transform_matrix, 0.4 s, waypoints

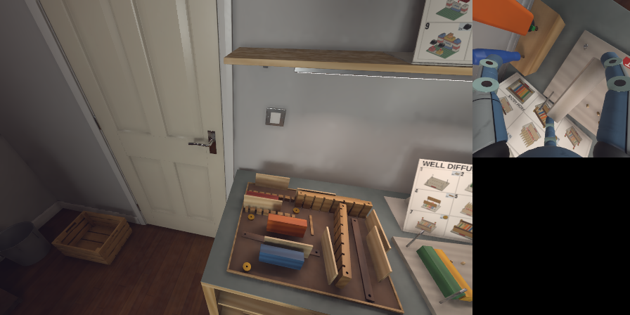R 481 -592 1021, 4 -41 -91, -7 91 -41, 142, tips 0 -88 144, 79 42 143, -78 41 143. Base. Camera 54 229 1573, 78 18 -60, 22 -98 0
matrix: -0.997 -0.068 0.037 0.481 -0.077 0.907 -0.413 -0.592 -0.006 -0.415 -0.910 1.021; gripper: 0.142; thumb: 0.000 -0.088 0.144; index: 0.079 0.042 0.143; middle: -0.078 0.041 0.143
base: 0.000 0.000 0.000

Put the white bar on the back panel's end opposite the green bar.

matrix: -0.998 -0.059 0.034 0.478 -0.068 0.908 -0.414 -0.598 -0.006 -0.415 -0.910 0.969; index: 0.066 0.040 0.148; middle: -0.066 0.040 0.148
